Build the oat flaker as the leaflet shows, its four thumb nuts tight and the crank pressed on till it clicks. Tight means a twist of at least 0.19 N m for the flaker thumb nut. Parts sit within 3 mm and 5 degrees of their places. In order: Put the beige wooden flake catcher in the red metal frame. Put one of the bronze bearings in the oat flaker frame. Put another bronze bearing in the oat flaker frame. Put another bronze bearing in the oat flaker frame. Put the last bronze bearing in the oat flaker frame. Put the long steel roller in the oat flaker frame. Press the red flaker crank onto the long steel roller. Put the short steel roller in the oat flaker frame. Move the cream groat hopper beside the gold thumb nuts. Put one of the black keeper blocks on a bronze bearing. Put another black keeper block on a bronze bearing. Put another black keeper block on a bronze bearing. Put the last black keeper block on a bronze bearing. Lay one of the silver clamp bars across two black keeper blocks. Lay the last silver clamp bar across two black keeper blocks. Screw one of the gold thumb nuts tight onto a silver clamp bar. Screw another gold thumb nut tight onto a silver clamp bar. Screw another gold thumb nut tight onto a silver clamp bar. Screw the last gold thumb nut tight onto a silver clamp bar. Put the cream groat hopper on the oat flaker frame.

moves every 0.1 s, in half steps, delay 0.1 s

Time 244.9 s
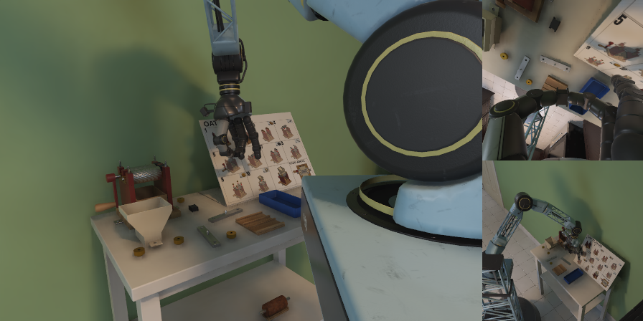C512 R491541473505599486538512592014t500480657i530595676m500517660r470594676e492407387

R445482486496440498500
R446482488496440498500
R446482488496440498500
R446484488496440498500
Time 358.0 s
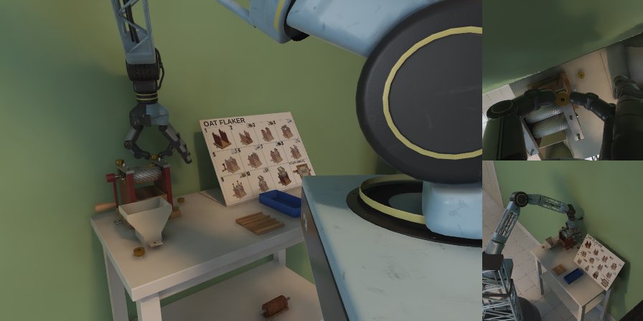C512 R431544490493598520594500534024t500475657i530603673m500523660r470605672e466421378

R500496500498422501500t500497500i500515490r500513491
R498498501499434498500i500513490m500501500r500511492
R498498501499460498500t500501501i500511491r500509493
R499500498497480499500t500505501i500508493m500497501r500507494
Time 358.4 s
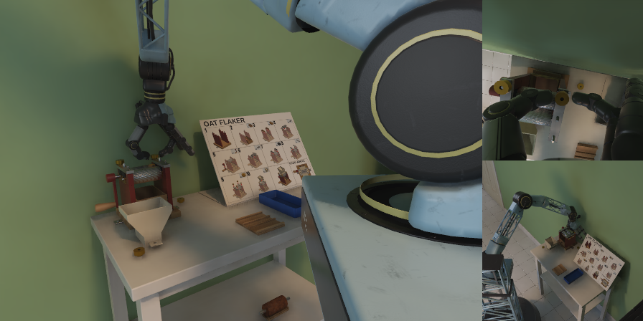C512 R430544490485598515568499574030t500472658i530621660m500526660r470621661e475417386

R500500500497488499500t500506501m500496501
R503500501499492498500t500505500m500495500
R500500500t500503500m500495500
Rt500498500m500495500
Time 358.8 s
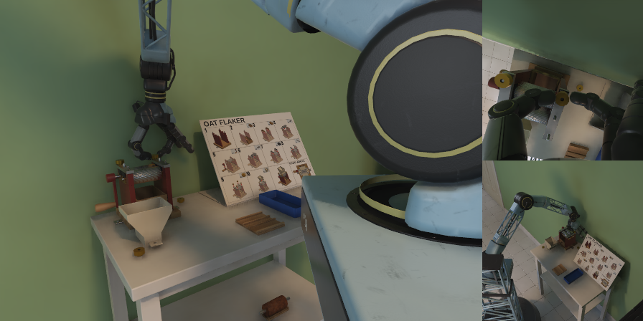C512 R431544490485598513564499577021t500477658i530625657m500522660r470624657e476417387

Rt500500499i500499501m500496498
Rt500507495i500495504m500486492r500497502
R499500498498502501500t500514492i500493506m500479487r500493506
R499500498498506501500t500515492i500493506m500478486r500492506
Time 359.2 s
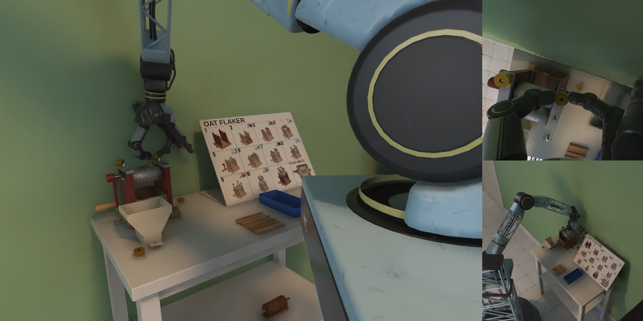C512 R431544490485598513565500576018t500477657i530621660m500518659r470621660e477418387

R502498499500518500500t500515492i500492506m500476485r500492506
R502498499500538500500t500512494i500492506m500479488r500492506
R500498500500552500500t500510495i500492506m500481490r500492505
R500500500497558499500t500512493i500492505m500478487r500492505
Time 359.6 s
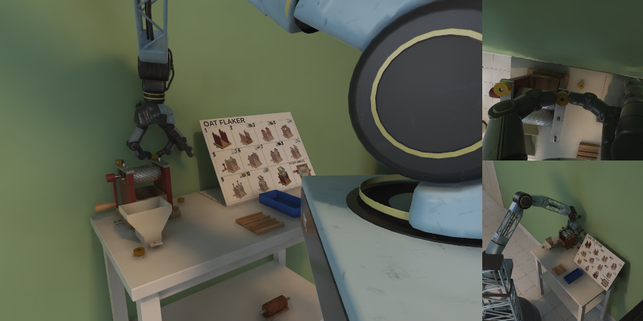C512 R431544490488598517581500558017t500479657i530612667m500519659r470612667e472418383

R500500500499558498500t500513492i500492505m500476485r500492505
R500500500496558498500i500492505r500492505
R500500500497558499500t500516492i500492504m500473485r500492505
R500500500499558498500r500492504
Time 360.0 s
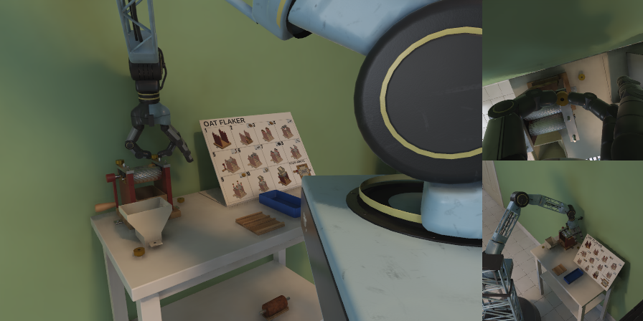C512 R431544490496598520599501517016t500479656i530603673m500518659r470602673e463423377

R500500500499558498500
R499500498500558500500i500496502
R500502500500546500500i500496502m500473484r500497501
R500500500499522498500
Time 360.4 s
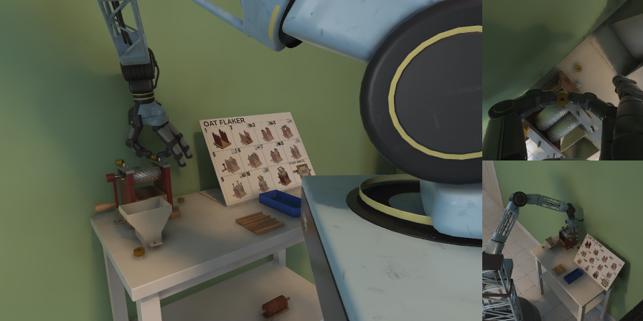C512 R432544490504598520597501476016t500479657i530597676m500518659r470596676e455430373

hold
hold
Rt500513494i500498501m500477487r500498501
Rt500507497i500499500m500486494r500499500
R497500499502496499500t500501500i500501500m500498500r500501500
